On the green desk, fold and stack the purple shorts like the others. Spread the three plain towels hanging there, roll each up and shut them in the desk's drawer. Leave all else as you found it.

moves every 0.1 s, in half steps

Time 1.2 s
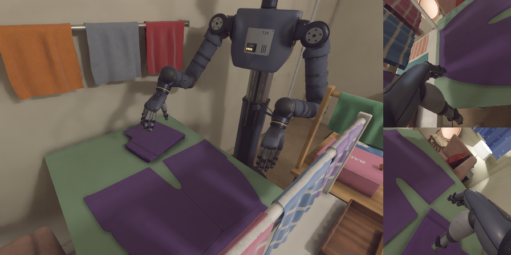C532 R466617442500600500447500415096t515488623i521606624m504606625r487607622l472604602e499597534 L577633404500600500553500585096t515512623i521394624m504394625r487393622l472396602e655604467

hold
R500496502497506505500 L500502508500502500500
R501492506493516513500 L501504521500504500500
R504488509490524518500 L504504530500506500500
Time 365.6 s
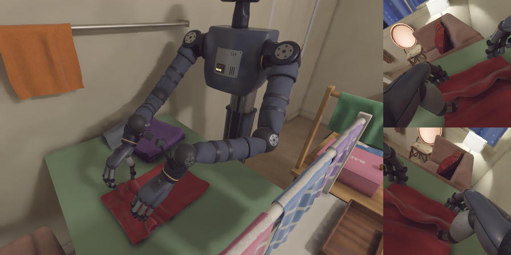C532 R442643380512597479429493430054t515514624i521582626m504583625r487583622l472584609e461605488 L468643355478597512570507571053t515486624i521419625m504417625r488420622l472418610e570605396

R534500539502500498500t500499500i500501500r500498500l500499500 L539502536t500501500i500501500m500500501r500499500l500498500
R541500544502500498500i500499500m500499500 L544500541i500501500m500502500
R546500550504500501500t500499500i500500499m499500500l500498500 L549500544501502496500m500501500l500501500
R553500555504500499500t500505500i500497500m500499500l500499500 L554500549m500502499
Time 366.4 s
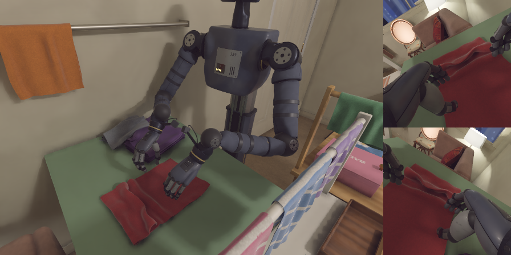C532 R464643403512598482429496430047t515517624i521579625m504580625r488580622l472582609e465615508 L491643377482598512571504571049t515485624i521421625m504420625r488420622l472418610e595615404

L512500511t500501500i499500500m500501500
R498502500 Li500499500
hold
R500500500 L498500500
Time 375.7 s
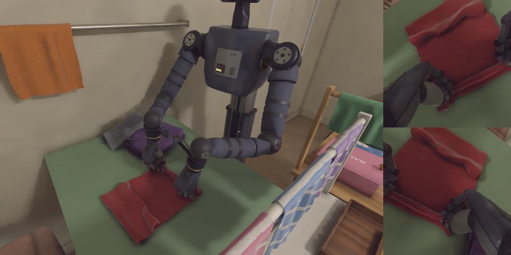C532 R472654411545588516436544436001t516541623i521557625m504556625r488552621l473553609e467614499 L499654385516588545564456563001t517459623i521443625m504442625r488447622l473445610e580616408

R492502492481500518500t499496500i500501499m500503500r499507500l499507500 L492500492481500518500t500494498m500503499
R495500497479500520500t499493501i500503500m500504500r500509500l499508500e497506530 L493500494479500520500t499499499i500502499m500501499r499497500l500497500
R495500495479500520500t499489501i500507500m500508500r500509500l499509500 L494500492481500520500t499508501i500495500m500496500r500492500l499492500
R492502492479502520500m500505501r500506500l501506500 L492502492481500520500t498511502i500493501m500495500r500490500l500493500
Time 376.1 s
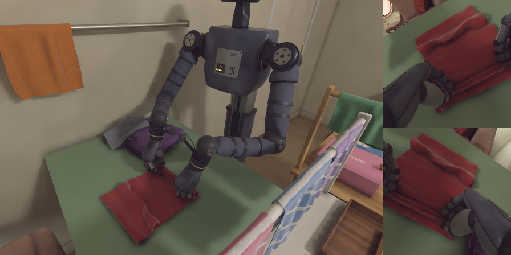C532 R470655409531595501431523431015t515532624i521562625m504562625r487561621l471563609e466615505 L497655382502595531569476568007t516462623i521441625m504440625r488442622l472440610e586619411

R492504492481500520500t500494500i500505500m500505500r500505500l501506500 L492504492479500522500t498512501i500492501m500493500r500492500l500491500
R493504494481500520500m500502500 L492504492479500522500t499508501m500496500r500494500l500494500
R494502492479500520500t500497500i500503500m500503500r500504500l500504500 L494502492479500520500t500505500i500496500m500496500r500495500l500494500
R494502492479500520500 L493502494481500520500
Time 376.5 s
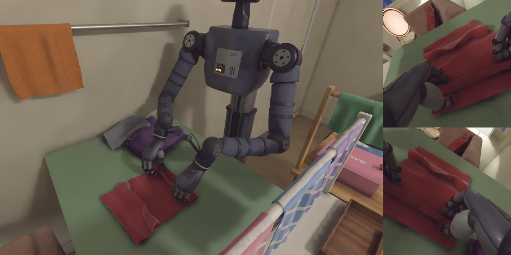C532 R468655407516598486429502429023t515527624i521566625m504566625r487566621l472569609e468617510 L494655380487598516571498570024t515473624i521434625m504434625r488434622l472432610e592621416

R493502494479500520500t500497500i500503500m500504500r500504500l500503500 L493504494481500522500t500503500i500497500m500497500r500496500l500496500
R495504495479500520500t500497500 L494504492479498522500t500502500
R495500495484500517500t500496500i500504500m500504500r500503500l500504500 L495500495484498517500t500503500i500496500m500496500r500497500l500496500
R495494495492500508500r500502500l500503500 L495494497i500497500m500497500
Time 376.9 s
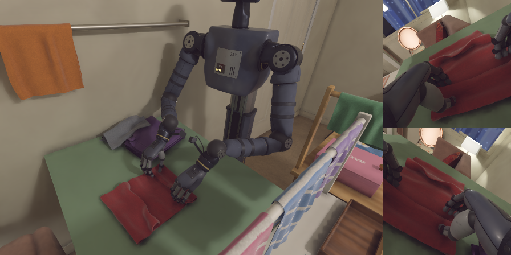C532 R466655405503596474430483430031t515524624i521570625m504570625r487570621l472572609e471619515 L493655378473596503570517570030t515476624i521430626m504430625r488430622l472428610e598623421

R495488495t500497500i500504500m500503500r500503500l500504500 L495488497t500504500i500496500m500496500r500497500l500496500
R495480495 L495480495500500498500
R497474495t500497500i500503500m500503500r500504500l500503500 L495472495t500504500i500497500m500497500r500496500l500497500
R497468497502500498500e484490490 L497468497
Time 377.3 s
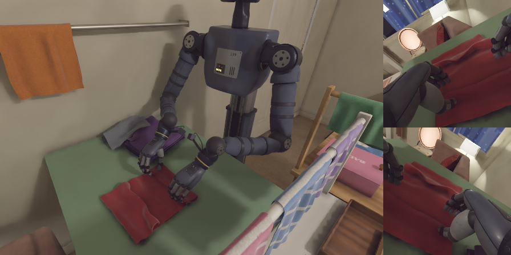C532 R465651404503596474430483430037t515521624i521573625m504573625r487574621l472576609e470619514 L491650377474596503570517570038t514479624i521427626m504427625r488426622l472424610e596622420

R498470498 L498472500
R498486500 L500486498
hold
hold
hold
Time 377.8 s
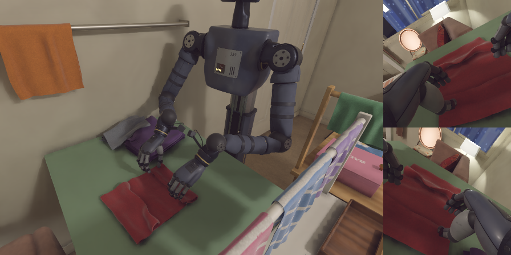C532 R465648404504597474430484430039t515520624i521574625m504574625r487575621l472576609e468617513 L491648377474597503570516570039t514480624i521426626m504426625r488425622l472424610e596622418

hold
hold
L500498502
R502498500
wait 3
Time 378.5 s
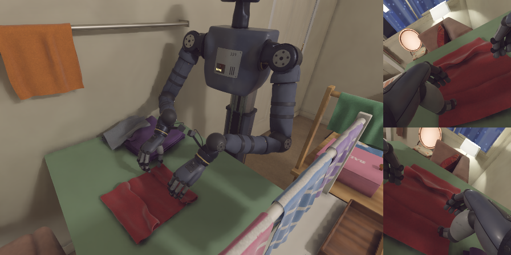C532 R465648404504597474430484430039t515520624i521574625m504574625r487575621l472576609e468617513 L491647377474597503570516570039t514480624i521426626m504426625r488425622l472424610e596622419

R475492476500502500500 L475492474502502498500
R451484452r500499500 L450484450r500501500
R444484442500502498500 L442484440
R445488444 L445488442500502500500
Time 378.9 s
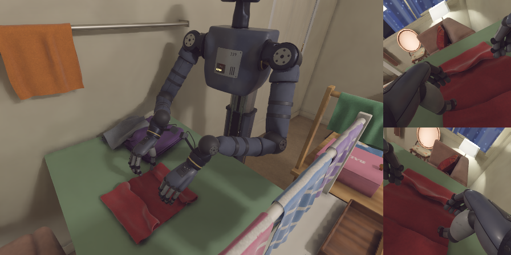C532 R456645395504597475429485431039t515520624i521574625m504574625r487575621l472576609e466615505 L483645368475597505571515569040t514481624i521426626m504426625r488426622l472424610e586619412

R452488450500502500500 L448488447500502500500
R453490454t500501500e484474453 L451490452500502500500t501499500i500501500m500501500
R455494455500502500500i500499500e484472455 L453492454500502500500e457462453
R454496457 L455498455e462458452
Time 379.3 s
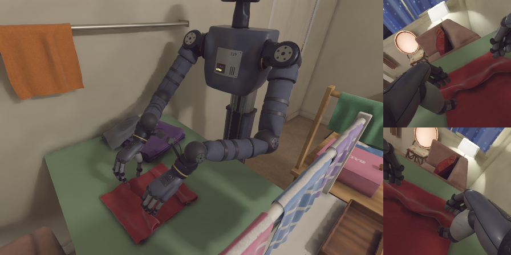C532 R446643385504597475428485432039t515520624i521574625m504574625r487574621l472576609e462609494 L471643358475597506572514568039t515480624i521427626m504427625r488426622l472424610e574611403

R458498458500502500500 L459500454500500500500
R460500460500502498500l500499500 L460500460500502500500l500501500
R459510462503502497500m500499500 L458510460502500498500
R457524464505502497500m500499500r500499500 L457524462505500495500t500499500i500501500r500501500
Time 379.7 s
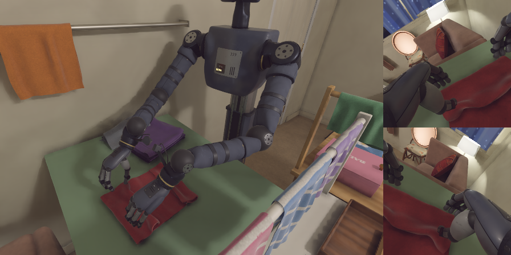C532 R436644375506597476427488432038t515520624i521573625m504574625r487574621l472576609e461603484 L462644348477597507573513568038t515480624i521427626m504427625r488426622l472424610e562603397

R462536467505500495500t501505500i500498500 L462534467506500493500
R473540473506500493500t500499500i499500500r500499500l500499500 L473538473503500495500
R485534486505500495500t500505500i500497500m500498500 L487534487503500495500m500501500
R495526495503500497500t500499500i500499500m501500500r500499500 L497526497503498495500i500501500m501500500r500501500l501501500
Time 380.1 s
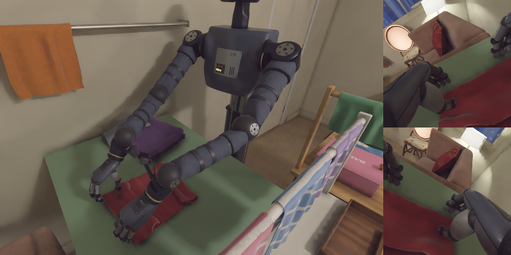C532 R430652370510598481427494432035t515522624i521572625m504573625r487573621l472575609e463597474 L456652342482598512573506568037t515479624i521428626m504427625r488427622l472424610e549592396

R498520500503500497500m500499500 L500522500503498495500t500499500m500501500
R500518500505500497500m500499500r500499500l500499500 L500520500505500495500r500501500l500502500
R498516500505502495500 L498518500t500494499i500503499m500502499
R498514500503502495500 L500514500503500497500t500499500i500501500m500501500
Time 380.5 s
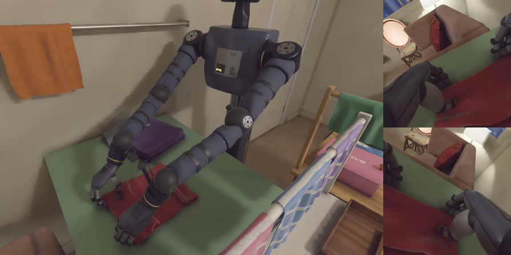C532 R430657370513598484427499432034t515522624i521571625m504571625r487572621l472574609e465594470 L456657342485598514573501568034t515477624i521429625m504428625r488428622l472426610e542586397

R500508500 L502508500i500499500
Rt500501500 L502502500
Lt499501500i500499500
Lt499502500
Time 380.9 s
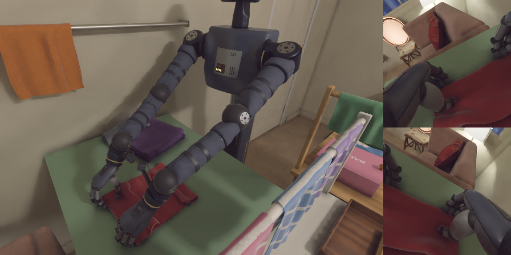C532 R430657370515598484426500432034t515522624i521571625m504571625r487572621l472574609e465594469 L456657343486598515573500568033t516476624i521429625m504429625r488428622l472426610e540583397

hold
R500502500t500503500i500497500m500497500r500496500l500497500 Lt499498500i500503500m500503500r500504500l500503500
R502502500t500505500m500499500r500494500l500494500 L502502500t500497500i500502500m500501500r500506500l500505500
R503502503t501512498i500494499m500497499r500494500 L505502503t499498500i500503500m500503500r500504500l500502500
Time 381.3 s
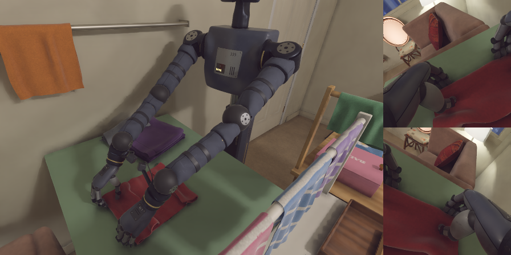C532 R430657370515598484426500432029t515525624i521568625m504570625r487568621l472570609e465594469 L456657343486598515573500568030t516475624i521431625m504430625r488432622l472430610e541584397

R505502505502500500500t501517496i500491498m500495499r500495500l501495500 L507502506t499496500i500505500m500505500r500503500l501503500
R505502505t501515496m500495499l501496500 L507502506r500504500l501505500
R505502503497500503500i500494499m500496499r500497500 L505502503497500503500t499498500i500505500m500505500e526520494
R505500505492500506500t500507498i500494499m500496500r500497500l500497500 L505500503494500507500t500498500i500505500m500505500r500504500l500505500e534528493
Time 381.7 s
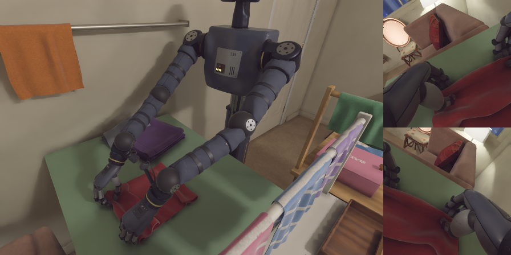C532 R431658371513598483426498432011t516538621i521564625m504565624r487563621l473565609e465596471 L458657344484598514573502568019t516471624i521436625m504436625r488436622l473435610e546590396

R505498505492500508500r500497500 L505500505492500506500t499497500
R505500505492500508500t500506499i499494499m500497500r500497500l500497500 L505500505492500508500i500504500m500504500r500504500l500503500
R505500503489498512500t500506499i499494499m500496499r500497500l500497500 L505500505489500514500t499498501
R505500505484500517500r500497500 L507500506486500517500t500498501i500503500m500503500r500504500l500503500
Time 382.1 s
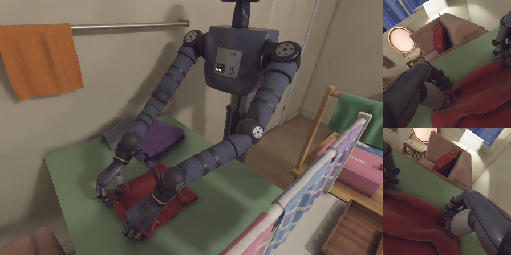C532 R432657371504597476427486433006t516540621i520560625m504562625r487560622l472561609e465601477 L458657345476597506573513567012t515467624i521441625m504440625r488440622l473438610e554597397

R506500508483500519500t500507498i500493498m500496499r500497500l500497500 L509500506483500519500t500497500
R507500506484500517500t500508498m500496499r500497500 L507502506483500519500t500497499i500503499r500506500l500506500
R503500503490500510500m500496499l500498500 L503502503489500512500t500491497i500506498m500504498r500506499l500506500
Ri500492498m500496499r500498500 Lt501486495i500508497m500506498
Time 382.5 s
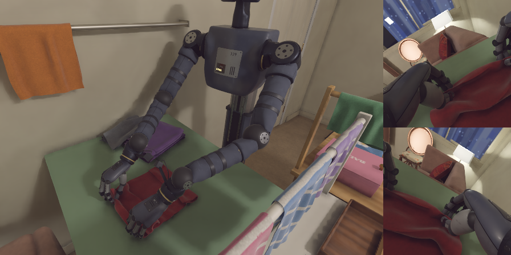C532 R433657372495594467429473435004t516541622i521560625m504560625r487557622l472559609e467607483 L459657345466594497571527565004t516462623i521444625m504442625r488446622l472445610e562604400

Rt500508497m500495499r500498500l500498500 Lt501486495i500508497
Ri500491497 Lr500501500
Rt500509497r500498500l500498500
Ri499491497 Lr500501500l500501500
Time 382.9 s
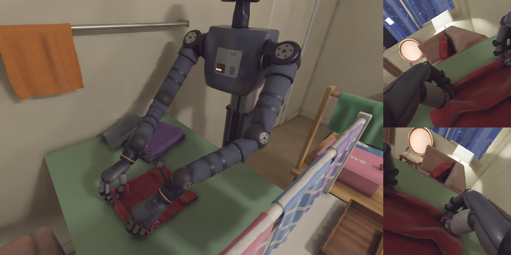C532 R433657372495594467429473435003t516541622i521560625m504559625r487556622l472556609e467607483 L459657345466594497571527565002t516461623i522444625m504444625r488448622l472446610e562604400

Rm500496498 Lt501487495i499508497m501504498
Ri499491497r500498499
Rt501510496
Rm501496499
R500498500 L500498500
R507486506502500498500 L505486505503500497500
R513474513505500495500i500490497l500499500e484500517 L512474511505500495500
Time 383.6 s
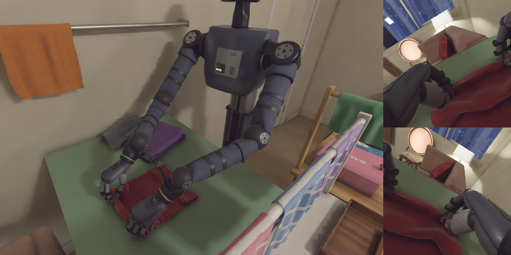C532 R433656373495594467429474434003t516541622i521560625m504558625r487555622l472556609e467607484 L460656346467595498571526566001t516461623i521444625m505444625r488448621l472447610e563605399

R518466519506500493500m500496498 L517466514505500495500
R522460519506500493500 L521462517506500493500
R526458522 L522458521
R529458527t500511496m500496499 L527456525
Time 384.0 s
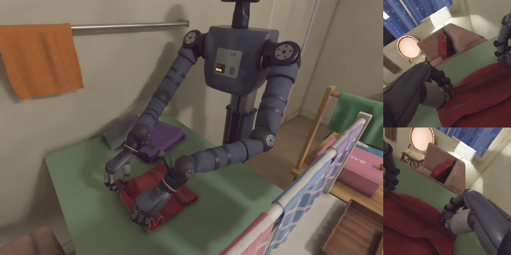C532 R438647377499596471428479434003t517541622i522559625m504558625r487554622l472555609e464607488 L464647350471596501572521567001t516461623i521444625m505445625r488448621l472447610e569607399

R532456532 L532454532
R536450533r500499500 L534450532
R538450533i499490497m500495498l500499500 L537450535
R537450535r500498500e492504525 L537450535
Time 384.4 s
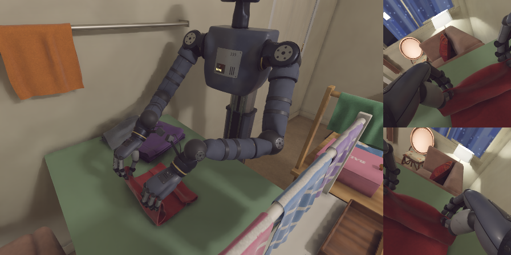C532 R446637384499596471428479434003t516540623i522559625m504558625r487554622l472555609e463610495 L472637357471596501571521567001t516461623i521444625m505445625r488448621l472447610e578610399

R537452535t500512496e491502523 L537454535e538504494
R536454533 L535454535
R532458530 L534458532
R533460528502500498500i499490496 L531458528502500498500
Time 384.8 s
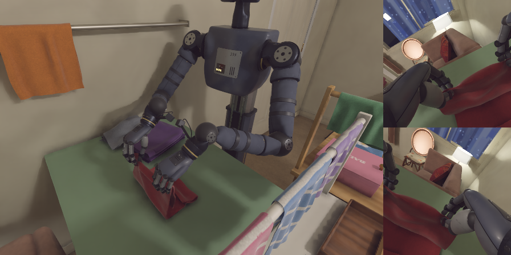C532 R454626392499596471428479434002t516540623i521558626m504557625r487553622l472554609e462611499 L480626364471596501571521567001t516461623i521444625m505445625r488448621l472447610e586611399

R531462528503500497500t501513495l500499500 L529462527503500497500
R529462527503500497500 L529464527503502497500
R529464527503500497500 L528464529503502497500
R527468525 L527466525503500497500
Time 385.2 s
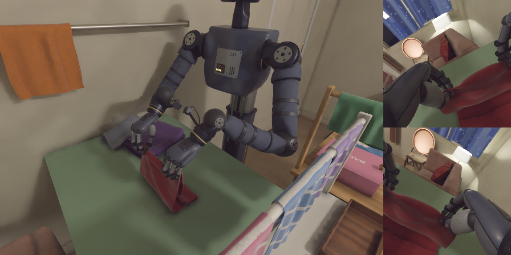C532 R461618398501596472428482433002t516540623i521558626m504557625r487553622l472553609e462611500 L487618371473596503572519567001t516461623i521444625m505445625r488448621l472447610e590611398

R515480514 L515480514
L503494505
hold
hold
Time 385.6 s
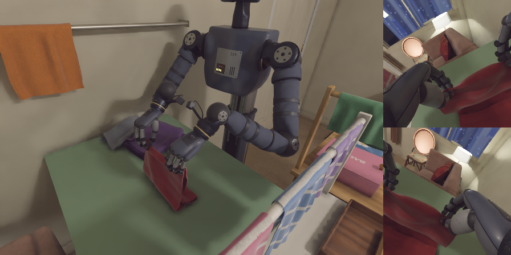C532 R463616400501596473428482433002t516540623i521558625m504557625r487553622l472553609e462611500 L489616372474596503572517567001t516461623i521444625m505445624r488448621l472447610e590611398

hold
hold
R502498500
R502498500 L500500500
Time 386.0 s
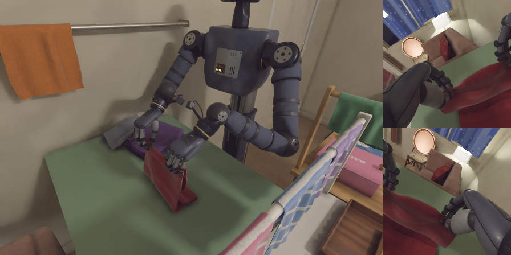C532 R463616400502596473428482433002t516540623i521558625m504557625r487553622l472553609e463611500 L489615373474596503572517567001t516461623i521444625m505445624r488448621l472447610e590610398

hold
hold
hold
hold
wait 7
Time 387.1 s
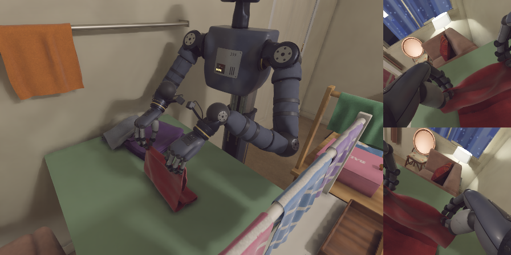C532 R463615400502596473428482433002t516540623i521558625m504557625r487553622l472553609e463611500 L489616372474596503572517567001t516461623i521444625m505445624r488448621l472447610e590610398

Le487516522
Le471530547
L500500502e465532556
Le460530557
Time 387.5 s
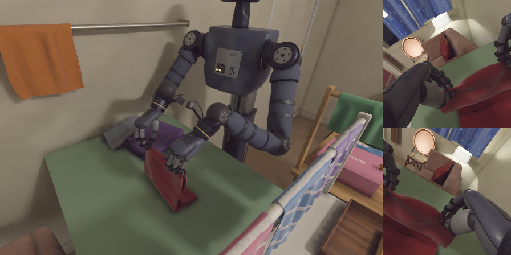C532 R463615400502596473428482433002t516540623i521558625m504557625r487553622l472553609e463611500 L488615373473596504572517567001t516461623i521444625m505445624r488448621l472447610e585615406

Le458526558
Le462518551
hold
hold
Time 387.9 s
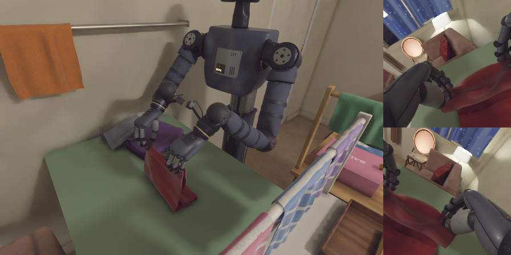C532 R463615400502596473428482433002t516540623i521558625m504557625r487553622l472553609e463611500 L488615373474596504572517567001t516461623i521444625m505445624r488448621l472447610e578619416

hold
hold
hold
L500500500
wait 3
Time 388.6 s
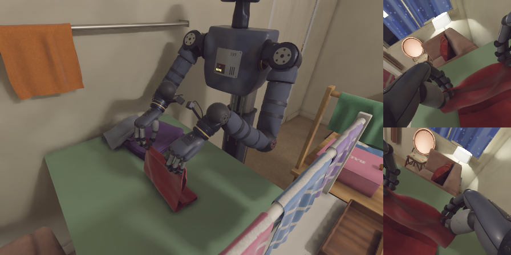C532 R463615400502596473428482433002t516540623i521558625m504557625r487553622l472553609e463611500 L488616372474596503572517567001t516461623i521444625m505445624r488448621l472447610e578619415

R517508516506500493500 L519506517505500495500e521498488
R536514533511500488500 L536514533511500488500e545494473
R543518538513500487500 L541520538513500487500e547494474
R541522538513500487500 L541522538513500487500e535500492
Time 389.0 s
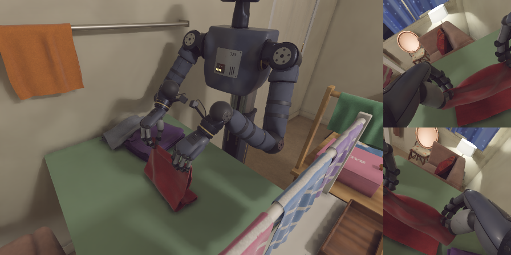C532 R469618406508597479427492432002t516540623i521558625m504557625r487552622l472553609e465613501 L495618378480598509573508568001t516461623i521444625m505445624r488448621l472447610e585619411

R539524536513500487500 L539524538513500487500
R535526535513500487500 L535526537513500487500
R535530535511500488500e511510517 L536528533511500486500
R537532535510500490500 L538532533511502488500
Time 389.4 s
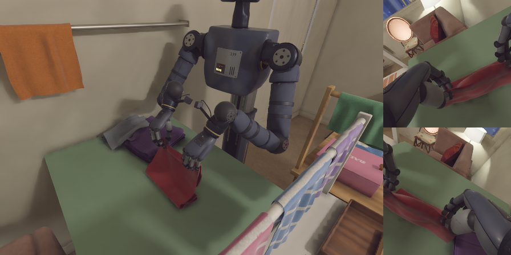C532 R478624414518598488426505432002t516540623i521558625m504557625r487552622l472553609e468616505 L504624386490598519573495568001t516461623i521445624m505445624r488448621l472447610e591620414

R538534533511498488500 L538536533511502488500
R536536533511498488500 L536538533511500488500
R532540530511500488500 L532538532510500490500
R528540529511500488500 L528540529510500490500
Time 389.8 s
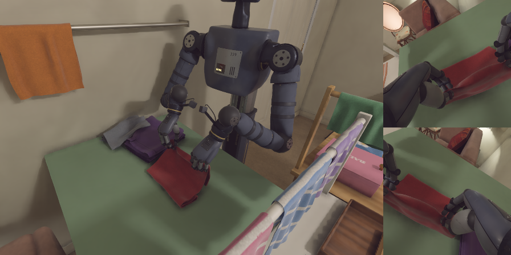C532 R486633422527596496428517433002t516540623i521558625m504557625r487552622l472553609e472619510 L512633394498596527572483567001t516461623i521445624m505445624r488448621l472447610e597622419

R527540527510500490500 L527540525509500490500
R525540524510500492500 L528540523509500490500
R526540522508500492500 L526540522509500490500
R524540522508500492500 L522542521509500490500
